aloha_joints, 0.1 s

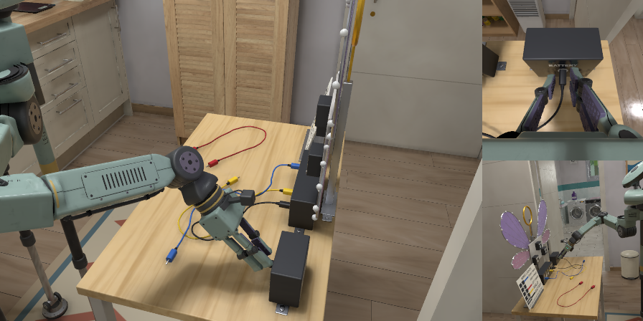R joints 53 99 -100 124 -129 60 75, 780 84 62, 65 12 -75, 19 -98 0, 26. Torso joints 617. Base. Camera 1003 -451 675, -37 74 -55, 89 45 1
[0.925, 1.729, -1.740, 2.169, -2.257, 1.052, 1.313, 0.22, 0.617, 0.000, 0.000, 0.000]

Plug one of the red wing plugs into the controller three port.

[0.951, 1.747, -1.716, 2.205, -2.234, 1.061, 1.311, 0.22, 0.617, 0.000, 0.000, 0.000]
